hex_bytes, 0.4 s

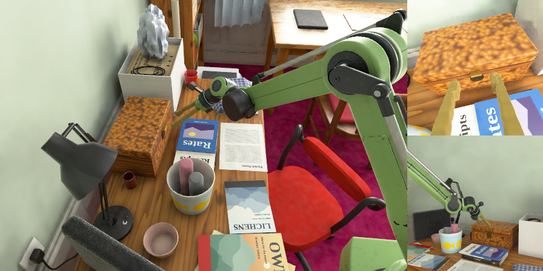R -109 802 871, -72 69 12, 16 0 99, 56. Camera 1006, 0 72 70, 100 0 0

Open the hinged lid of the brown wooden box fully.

7EC80283D81680D800697
